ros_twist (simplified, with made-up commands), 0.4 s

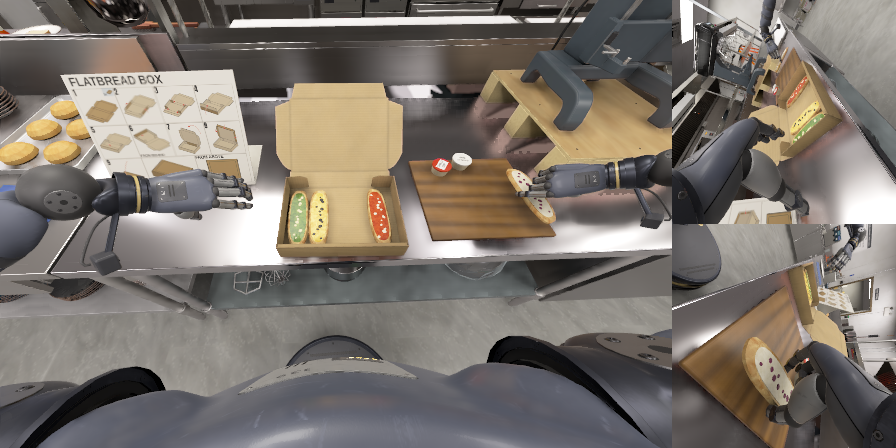R 490 -564 64, 55 3 -83, -5 100 0, 36, tips 15 10 125, 15 78 125, 6 45 63, -10 42 57, -22 41 51. L 429 215 146, 44 -10 -89, -12 98 -17, 96, tips 15 12 123, 21 -101 126, 4 -106 126, -13 -107 121, -28 -104 102. Base. Head -4 57. Camera 120 -5 538, 54 -4 -84, -7 -100 0

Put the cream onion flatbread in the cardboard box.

right_twist: {linear: {x: -0.002, y: 0.245, z: 0.043}, angular: {x: 0.00, y: 0.00, z: -0.02}}
right_gripper: {position: 0.021}
right_thumb: {thumb_x: 0.000, thumb_y: 0.000, thumb_z: 0.000}
right_index: {index_x: 0.000, index_y: 0.000, index_z: 0.000}
right_middle: {middle_x: 0.000, middle_y: 0.000, middle_z: 0.000}
right_ring: {ring_x: 0.000, ring_y: 0.000, ring_z: 0.000}
right_little: {little_x: 0.000, little_y: 0.000, little_z: 0.000}
left_twist: {linear: {x: 0.000, y: 0.000, z: 0.000}, angular: {x: 0.00, y: 0.00, z: 0.00}}
left_gripper: {position: 0.096}
left_thumb: {thumb_x: 0.000, thumb_y: 0.000, thumb_z: 0.000}
left_index: {index_x: 0.000, index_y: 0.000, index_z: 0.000}
left_middle: {middle_x: 0.000, middle_y: 0.000, middle_z: 0.000}
left_ring: {ring_x: 0.000, ring_y: 0.000, ring_z: 0.000}
left_little: {little_x: 0.000, little_y: 0.000, little_z: 0.000}
cmd_vel: {linear: {x: 0.000, y: 0.000}, angular: {z: 0.000}}
head: {pan: 0.00, tilt: 0.00}
